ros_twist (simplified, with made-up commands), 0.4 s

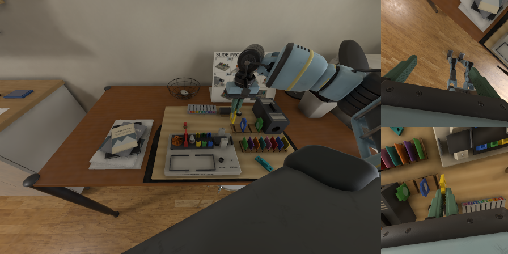R 496 -390 164, -2 0 -100, 40 91 -1, 7. L 397 303 401, 0 0 -100, 0 -100 0, 110. Base. Head -24 47. Camera 179 -33 522, 62 -28 -73, -41 -91 0

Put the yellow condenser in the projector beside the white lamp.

right_twist: {linear: {x: -0.013, y: 0.253, z: 0.051}, angular: {x: 0.06, y: 0.15, z: 0.01}}
right_gripper: {position: 0.004}
left_twist: {linear: {x: 0.000, y: 0.000, z: 0.000}, angular: {x: 0.00, y: 0.00, z: 0.00}}
left_gripper: {position: 0.110}
cmd_vel: {linear: {x: 0.000, y: 0.000}, angular: {z: 0.000}}
head: {pan: 0.00, tilt: 0.00}
